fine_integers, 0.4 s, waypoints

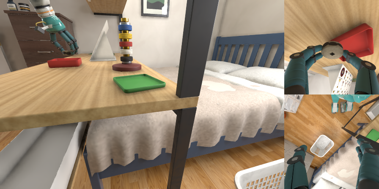R 335 -161 363, 0 0 -100, 0 100 0, 126, tips 0 -75 146, 12 74 147, -12 74 147. L 475 699 83, 39 12 -91, -29 96 0, 50, tips 0 37 145, 12 -30 146, -12 -31 146. Base. Head 34 23. Camera 167 52 107, 76 52 -39, 56 -83 0
33485,-16119,36337,6,31411,0,12610,0,-7489,14559,1151,7363,14674,-1151,7363,14674,47523,69941,8319,-3926,26995,857,4998,0,3664,14497,1151,-3024,14585,-1151,-3065,14611,0,0,0,5939,3983

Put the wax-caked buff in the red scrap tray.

33508,-16103,36318,3,31417,-1,12610,0,-7487,14560,1151,7361,14675,-1151,7360,14675,49978,78038,8557,-10736,25218,2399,3523,0,1410,13904,1152,-1232,14154,-1151,-1171,14164,-3,2,1,5921,3973
